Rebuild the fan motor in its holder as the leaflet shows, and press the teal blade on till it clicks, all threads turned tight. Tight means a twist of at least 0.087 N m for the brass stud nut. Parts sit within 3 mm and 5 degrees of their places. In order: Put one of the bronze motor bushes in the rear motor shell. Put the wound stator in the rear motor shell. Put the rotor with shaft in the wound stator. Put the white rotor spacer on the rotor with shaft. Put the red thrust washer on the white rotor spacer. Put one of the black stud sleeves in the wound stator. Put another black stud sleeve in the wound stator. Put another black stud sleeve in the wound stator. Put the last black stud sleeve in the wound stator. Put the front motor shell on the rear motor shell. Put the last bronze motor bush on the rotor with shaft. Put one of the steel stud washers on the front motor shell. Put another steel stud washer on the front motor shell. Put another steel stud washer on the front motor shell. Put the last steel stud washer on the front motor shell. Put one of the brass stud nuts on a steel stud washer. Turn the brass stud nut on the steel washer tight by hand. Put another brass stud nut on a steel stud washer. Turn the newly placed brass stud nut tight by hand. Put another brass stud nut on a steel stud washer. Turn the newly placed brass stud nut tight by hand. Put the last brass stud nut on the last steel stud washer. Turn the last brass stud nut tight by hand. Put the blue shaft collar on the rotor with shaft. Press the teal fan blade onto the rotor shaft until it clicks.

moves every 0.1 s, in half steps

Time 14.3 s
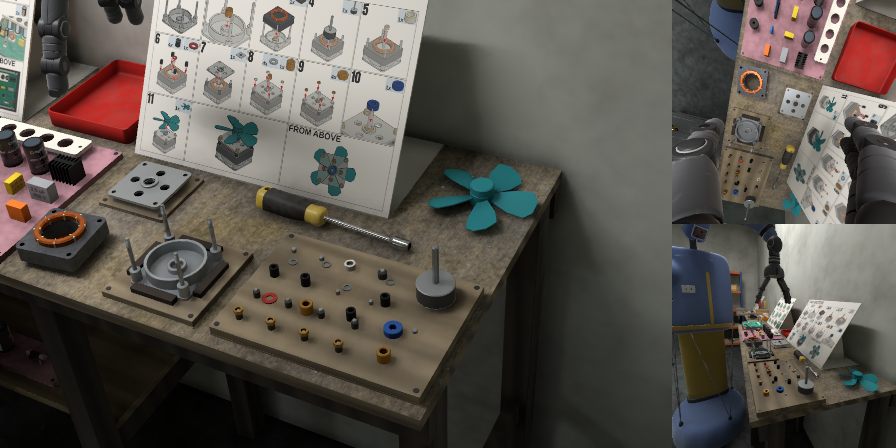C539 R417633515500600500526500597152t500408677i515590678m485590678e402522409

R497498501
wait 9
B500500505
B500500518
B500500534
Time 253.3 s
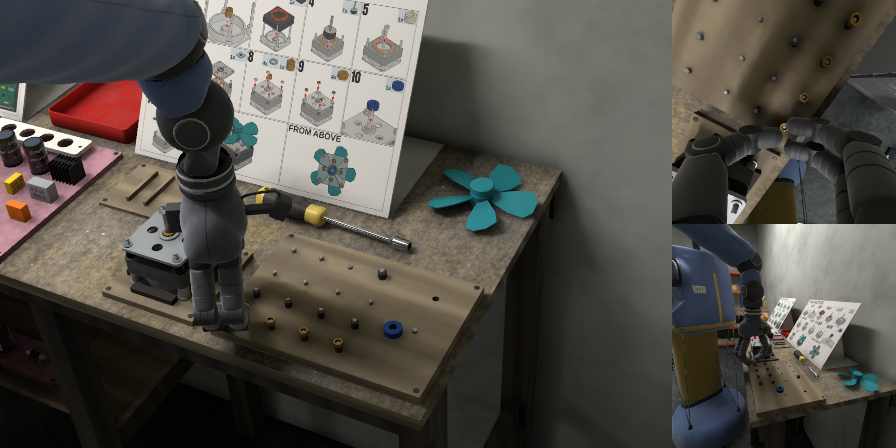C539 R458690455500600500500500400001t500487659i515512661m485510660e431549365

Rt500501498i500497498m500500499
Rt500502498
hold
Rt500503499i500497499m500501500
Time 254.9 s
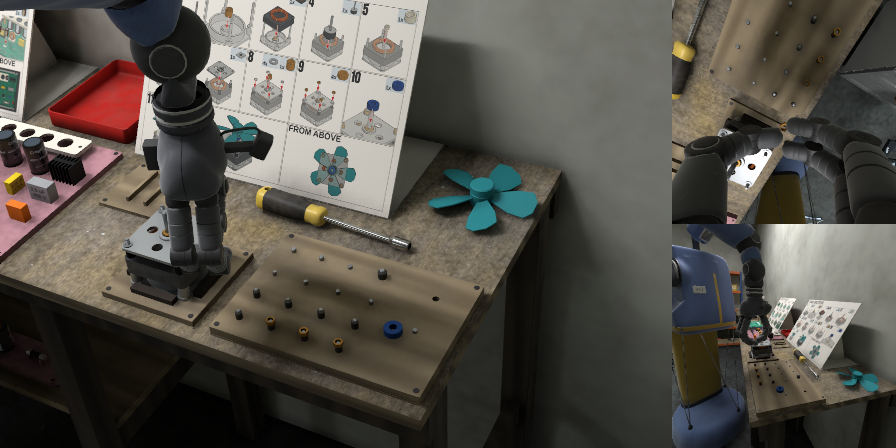C539 R453671461501600500494500400001t500487659i515512661m485509659e426537366

R442466582499518502500
R437484586499520502500e516494563
R440496581500520500500e516500566
R443502576500518500500e517504561
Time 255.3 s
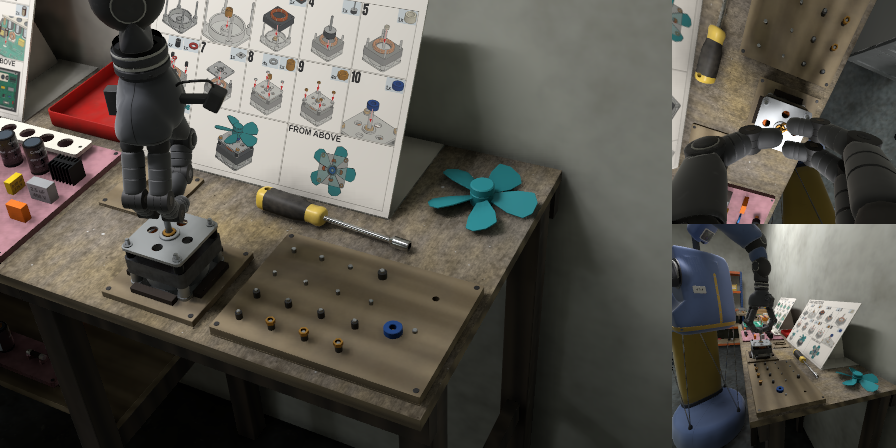C539 R440667478501600500480500402001t500487659i515512661m485509659e428534381

R453508561502514501500e516512550
R463514551502512501500
R475518534502508501500
R483520523500504500500
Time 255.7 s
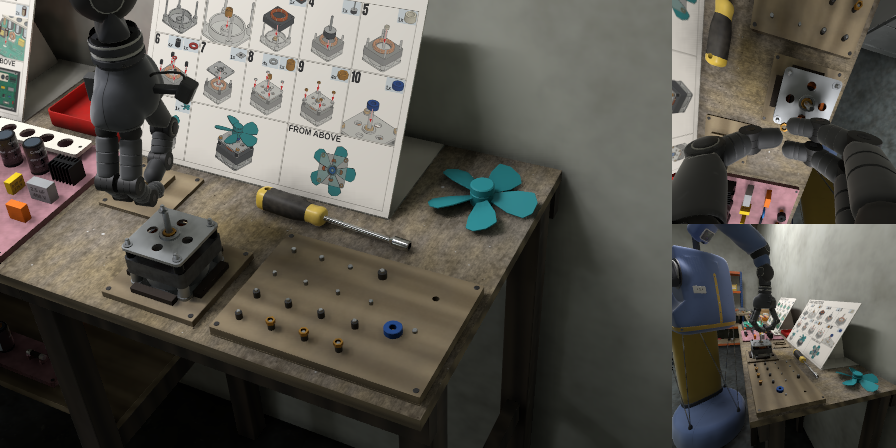C539 R433670488500600500471500404001t500487659i515512661m485509659e431537391

R489518512500502500500
R494514506
R496510503
R496506503
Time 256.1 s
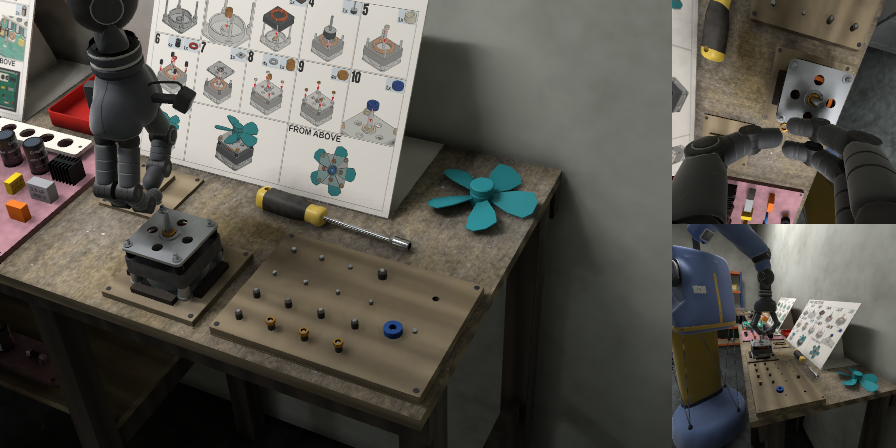C539 R431674490500600500470500405001t500487659i515512661m485509659e433539393

R498504504
R499502502
hold
hold
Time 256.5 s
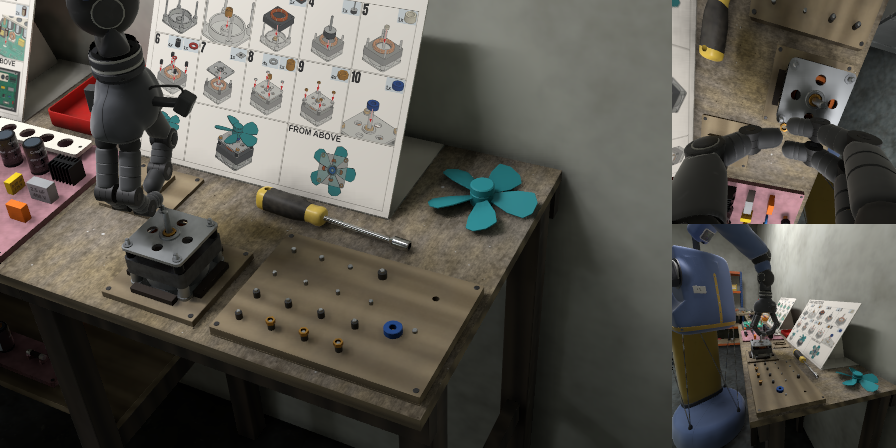C539 R431675490500600500470500405001t500487659i515512661m485509659e433540393

hold
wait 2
R503500504
R506502506
R504504505
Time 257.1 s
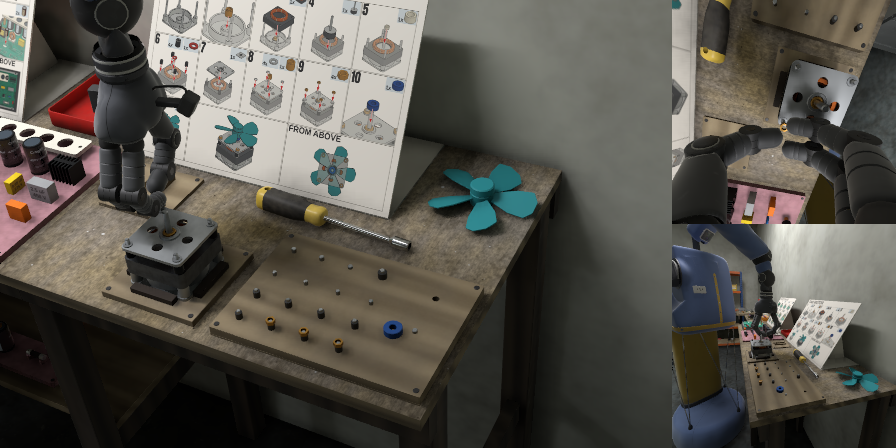C539 R432675491500600500470500405001t500487659i515512661m485509659e433540394

R501504503
R499502502
R497500501
R497500501
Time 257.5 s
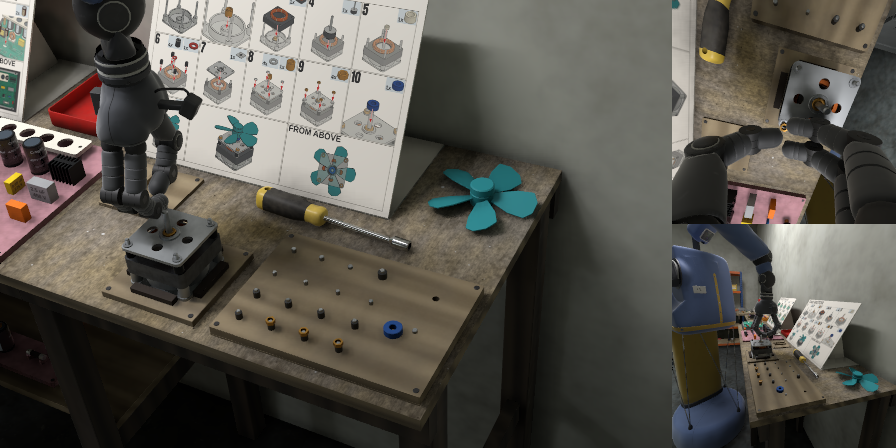C539 R432676491500600500470500405001t500487659i515512661m485509659e434541394

hold
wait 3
R498500504
hold
R497502501
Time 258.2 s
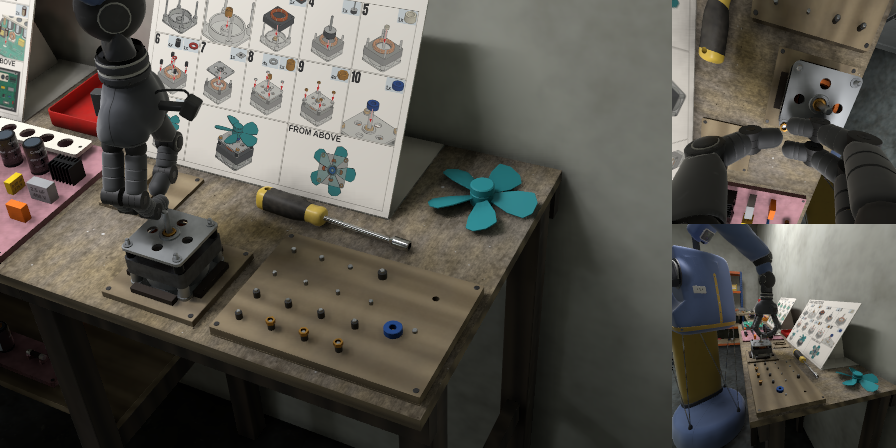C539 R432677491500600500470500405001t500487659i515512661m485509659e434541394

R497502501
R497502501
R499502502
R499502502
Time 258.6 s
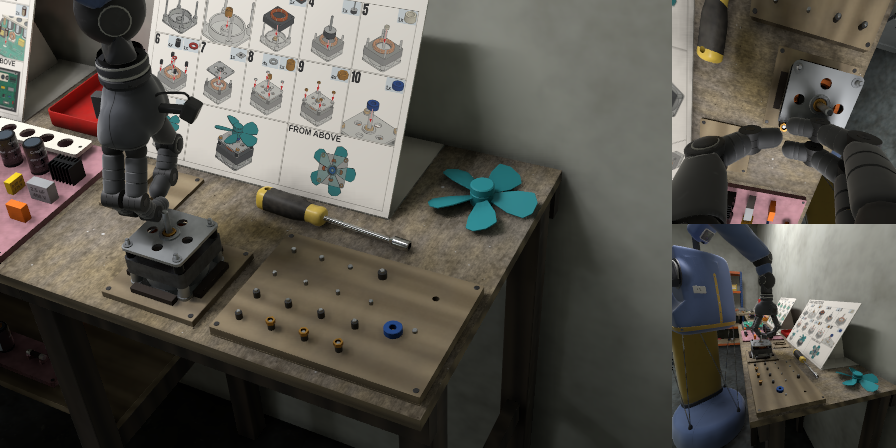C539 R432677491500600500470500405001t500487659i515512660m485509659e434542394

R499496502
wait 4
R497498501
R496492503
R496484503
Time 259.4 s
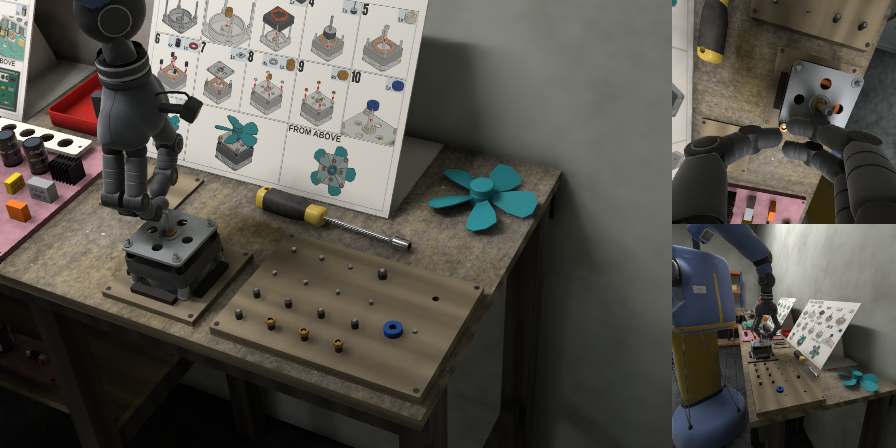C539 R432677491500600500470500405001t500487659i515512660m485509659e434542394

R493480501
R491482500i500498500
R491490500
R495500502t500501500
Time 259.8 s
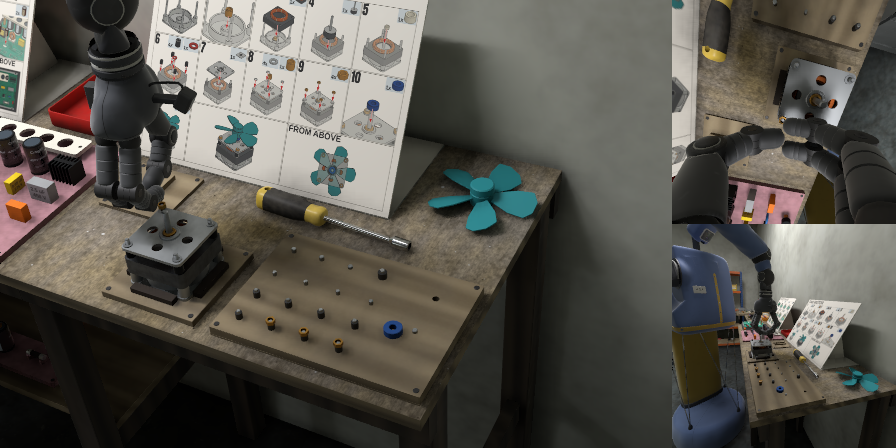C539 R431674491500600500470500405000t500489658i515508659m485509659e433540393

R496504503
Rm500499500
R497500501t500501500
R497500501
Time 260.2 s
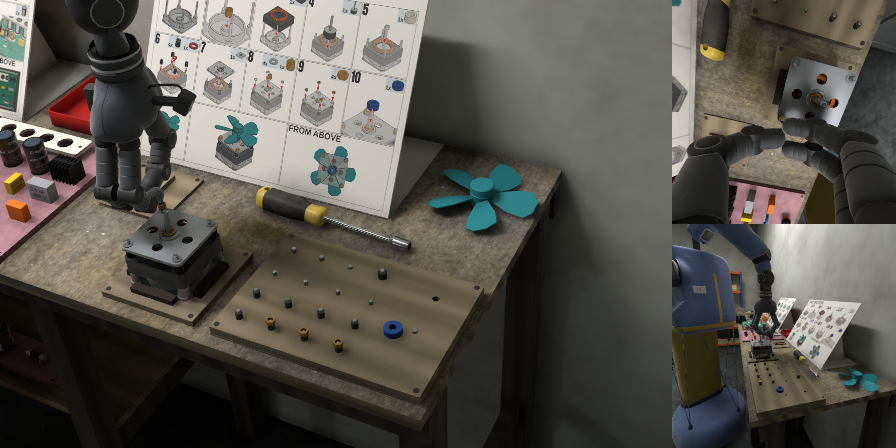C539 R431675491500600500470500405000t500490657i515507659m485508659e433540393

Ri500499500
hold
hold
Rt500501500m500499500
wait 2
Rt500499500m500501500
Rt500496501i500504501m500504501
Rt500493501i500508501m500508501
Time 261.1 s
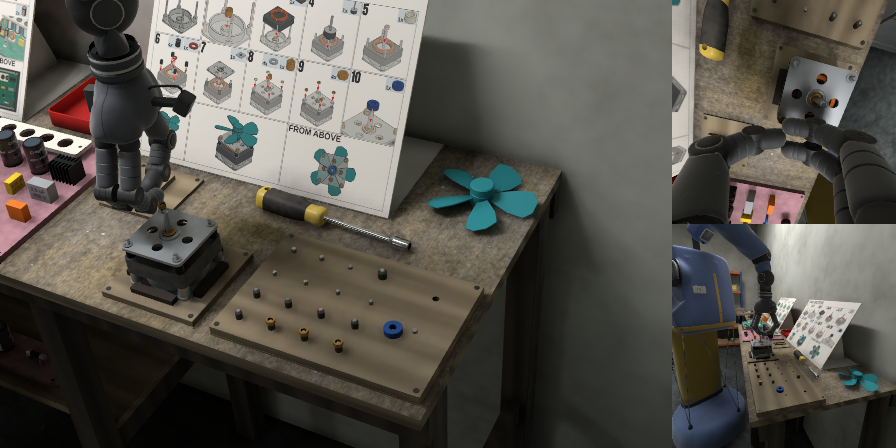C539 R431675491500600500470500405000t500490658i515507659m485508659e433541393

Rt500493501i500509501m500508501
hold
hold
Rt500499500
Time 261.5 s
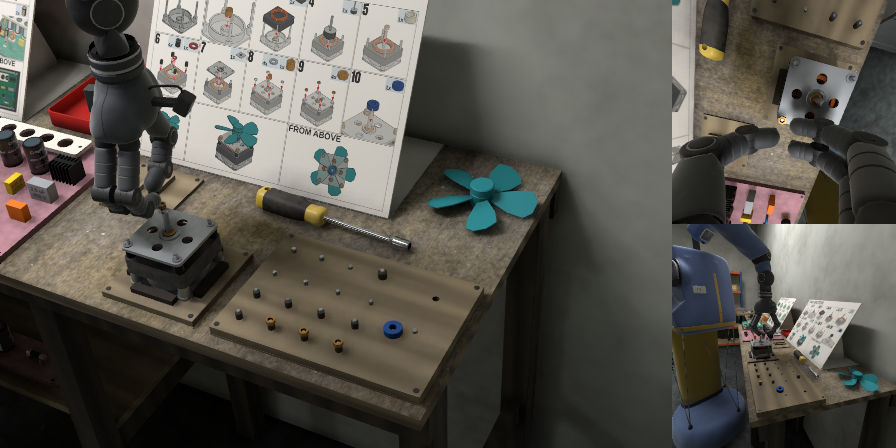C539 R431675491500600500470500405011t500483659i515516660m485516660e433541393

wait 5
R505500503
R511502504
R508506502
R502508501
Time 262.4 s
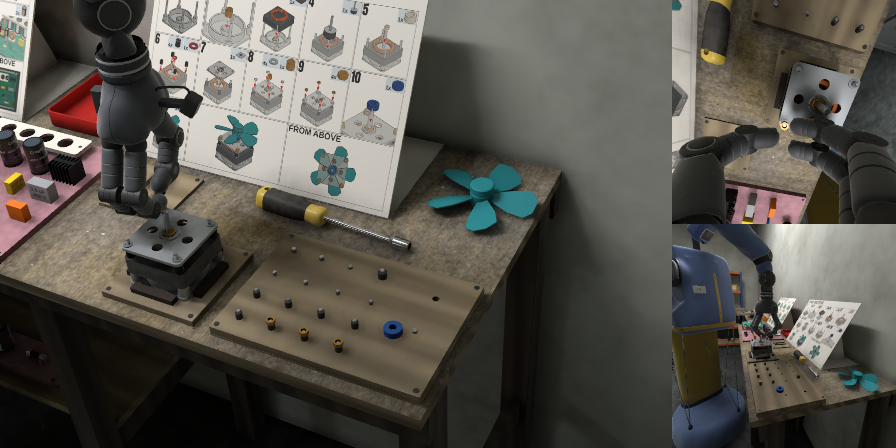C539 R433676491500600500470500405011t500483659i515516660m485516660e434542394

R499508502
R499504502
R497502501
R497502501t500504500i500496500m500496500
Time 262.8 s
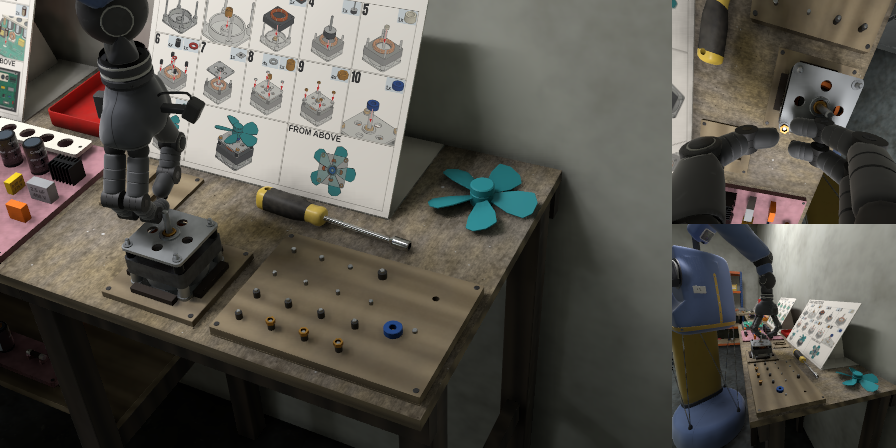C539 R433677491500600500470500405011t500483659i515516660m485516660e434543394

Rt500505500i500495500m500495500
Rt500505500i500495500m500495500
Rt500504500i500495500m500495500
Rt500499500i500498500m500495500
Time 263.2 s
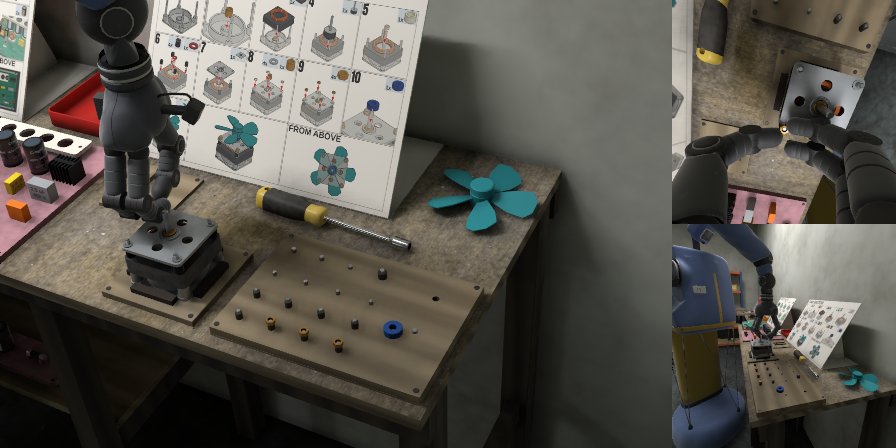C539 R433678491500600500470500405002t500487659i515512661m485511660e434543394

Rt500501498i500497498m500499499
Rt500504497i500495497m500498498
R498498504t500507495i500494496m500497497
hold
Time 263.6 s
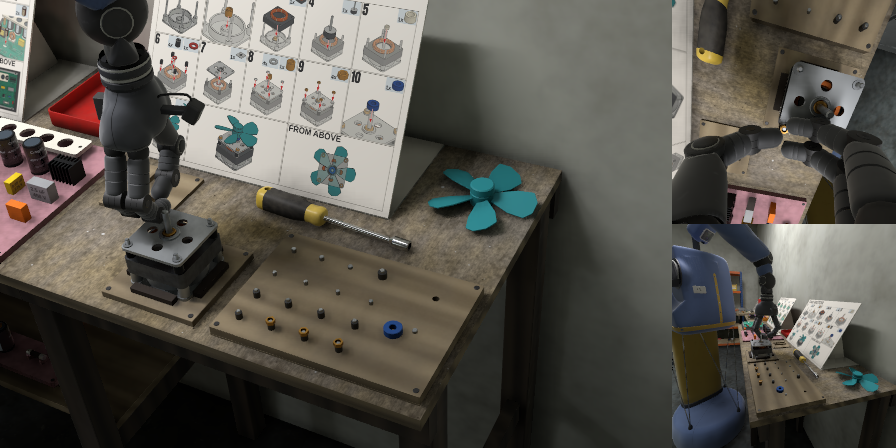C539 R433678491500600500470500405000t500487659i515512661m485507658e434543394

Rt500508496i500492496m500497499
Rt500507496
hold
Rt500507496i500491496m500499500
R497498501500502500500
R497498501500508500500
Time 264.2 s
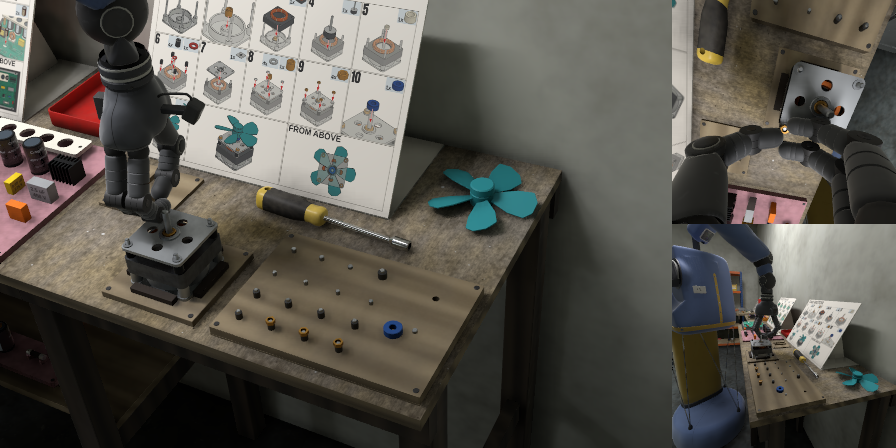C539 R433678491500600500470500405000t500488659i515512661m485505658e434543394

R499498502500520500500
R500498504500550500500e506514497
R502498505500580500500
R502500505498596499500
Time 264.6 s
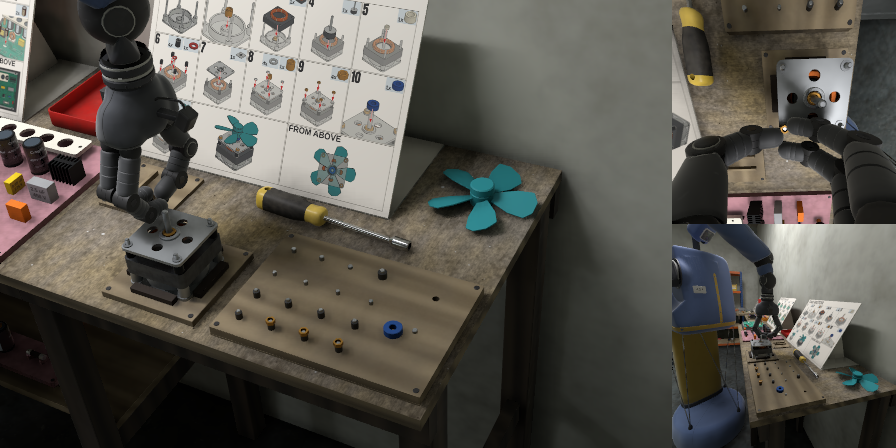C539 R433678491500600500438500422000t500488659i515512661m485504657e436545393

R503500506498598499500t500508496i500490495m500499500e511524492
R504500505498596499500
R504500505501596498500
R504500502501598498500e509528487
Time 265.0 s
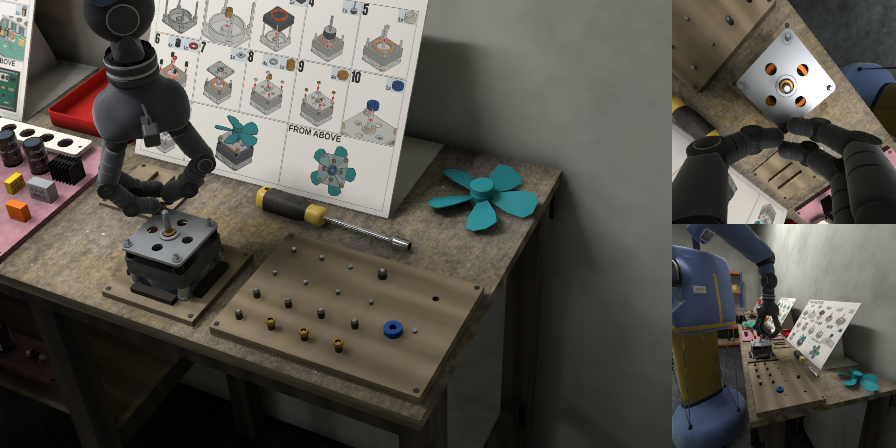C539 R434678492500600500403500474000t500488659i515513661m485504658e438551392

R504500502500598500500
R504500500498598499500
R504500500498596499500e509526491
R503500499498596499500
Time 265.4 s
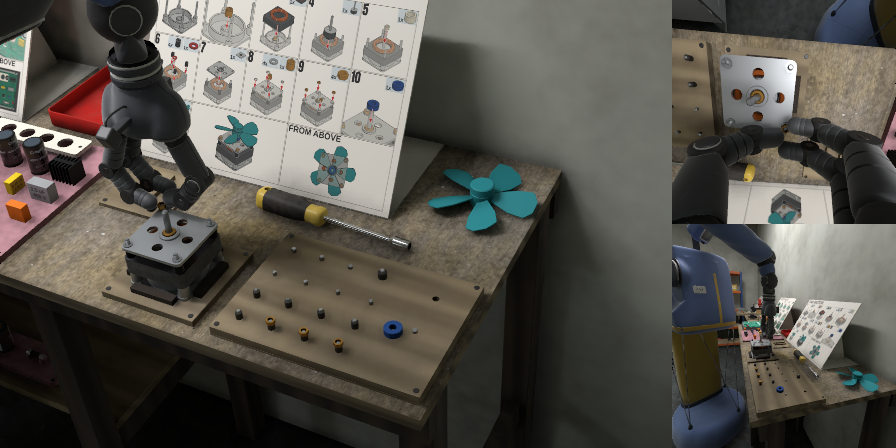C539 R436678492500600500415500553000t500488659i515513662m485504658e439556390

R503500499500576500500
R502500501500536500500
hold
hold
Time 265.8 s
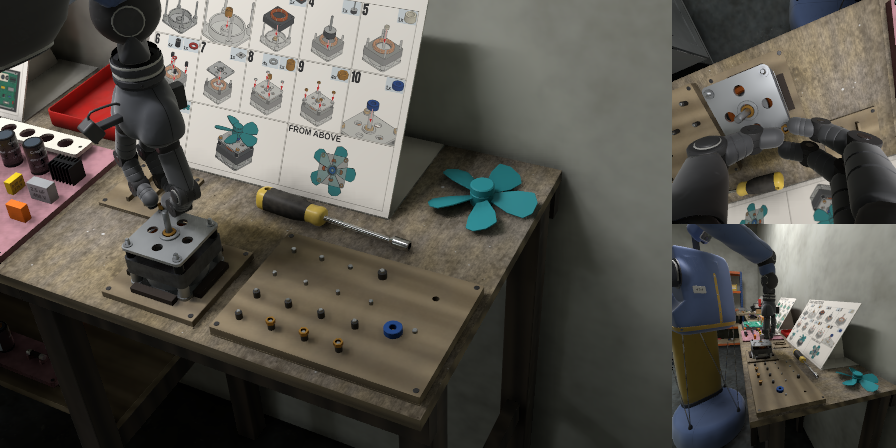C539 R436678491499600500438500579000t500488659i515513662m485504658e440559389

hold
R499498502500500500500
hold
Rt500507496i500489494
hold
R497498501
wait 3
Rt500506496
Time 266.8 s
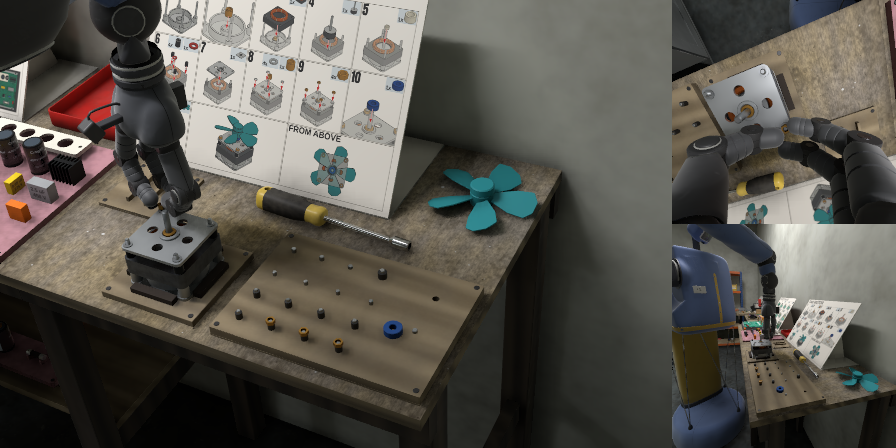C539 R436678491499600500438500579000t500488659i515513662m485504658e440559389

R498498504500492500500t500503498i500495497e498492504
R500498504501480498500t500499500i500501500e493480508
R497498505501448498500t500498500i500502500m500502500
R494498506500418500500t500497500i500503500m500504500e493478510
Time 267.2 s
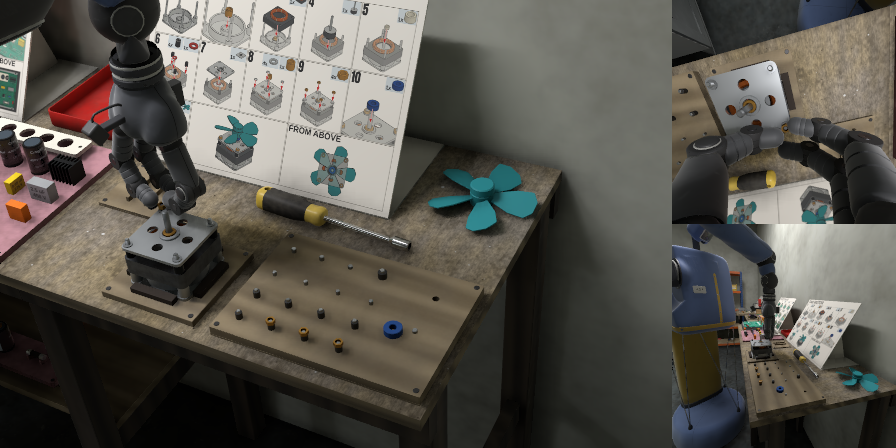C539 R436678491500600500430500571000t500488659i515513662m485504658e439555390

R493500505500404500500t500495500i500504500m500509501e492476511
R493498505500402500500i500502499m500509502e493478510
R492498502500400500500i500500499e493480505
R490496501502400501500t500500499
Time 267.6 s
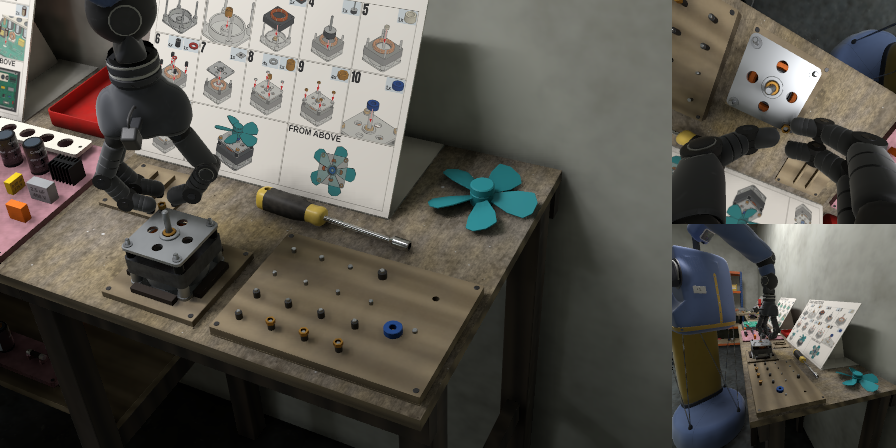C539 R435678492500600500400500498009t500483659i515516661m485513659e437549393

R491496500500402500500i500499499m500502501e491478504
R492498498500402500500e490476506
R494498499500400500500e491476504
R495498497500406500500t500505500i500495500m500495500
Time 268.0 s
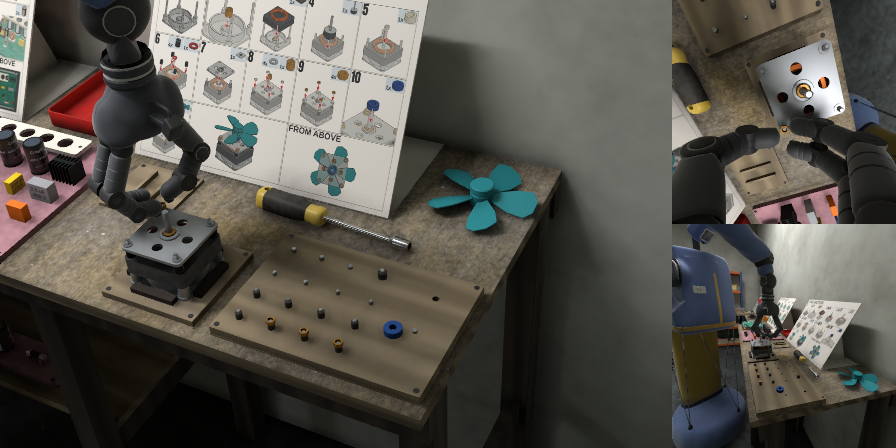C539 R433678492500600500428500430009t500484658i515515660m485514660e435544394

R495498497500416500500m500495500
R496498498502442501500i500495500m500495500e493488501
R497496501500480500500t500499500i500495500m500495500
R498496504500522500500t500501498i500497498m500499499
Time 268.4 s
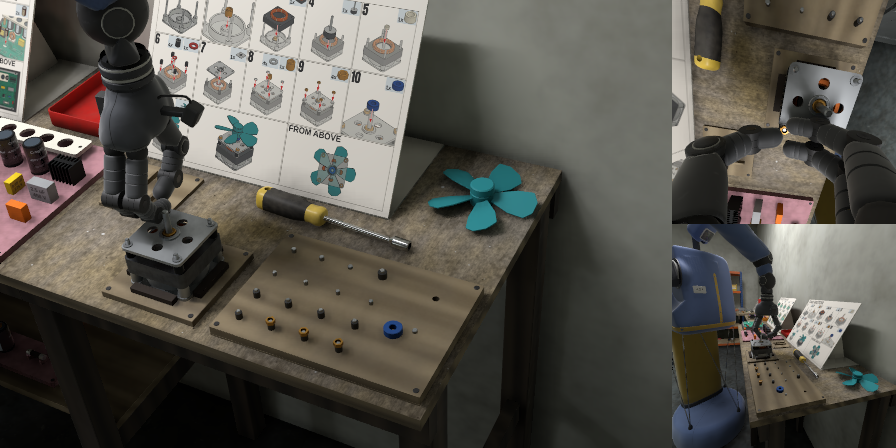C539 R433678491500600500463500407001t500487659i515511661m485509660e433540395

R499498506500564500500t500504497i500496497m500498498
R501500507500590500500t500508496i500493496m500496497
R501498507500600500500i500493496e513530493
R502498505500602500500
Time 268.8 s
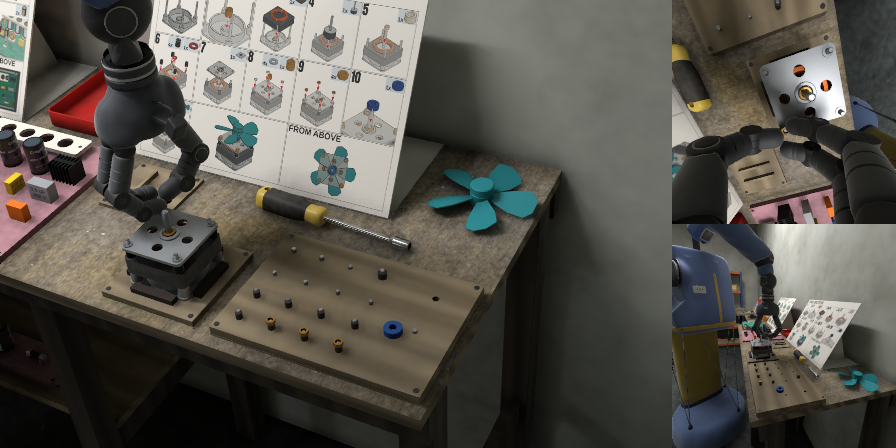C539 R434678492500600500418500442000t500488658i515511660m485505657e436545393

R502498505498602499500
R503498504498602499500t500507497m500499500e511528497
R503498504500602500500i500493497
R503498504500602500500e510528490
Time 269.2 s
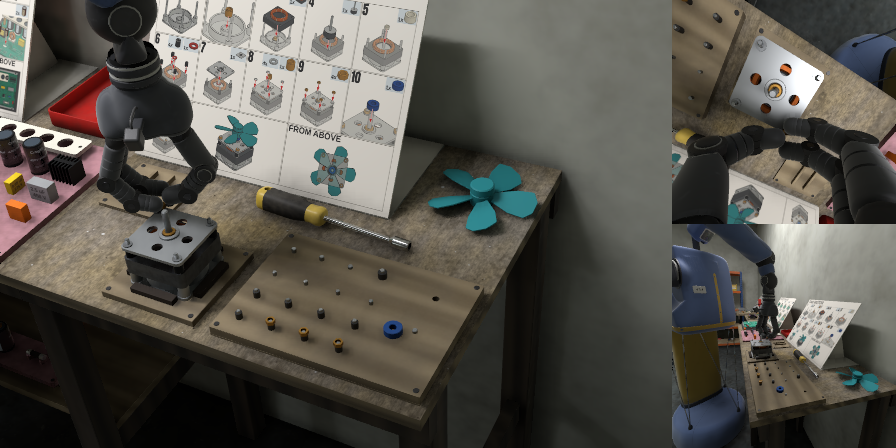C539 R435678491500600500401500513000t500490658i515508659m485505657e438551391

R503498504500600500500m500498500
R503500504498592499500
R501500503498580499500t500506496i500495498m500497499e507520492
R502498505501548498500t500504497i500498499m500500499
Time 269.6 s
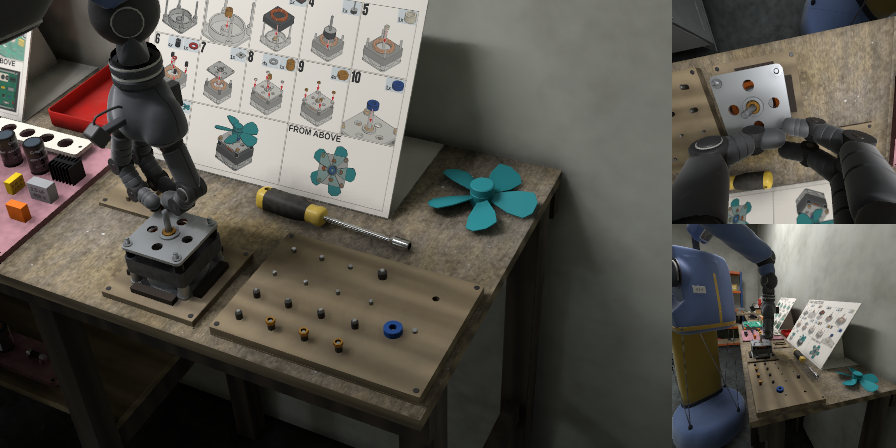C539 R436678491500600500430500572000t500490658i515507659m485504658e439555389

R501498507501508498500t500499499i500503500m500506501
R500498509500462500500t500494500i500508501m500510502
R497498510500424500500t500493500i500509501m500510502
R494498511500406500500t500494501i500510502e493480512
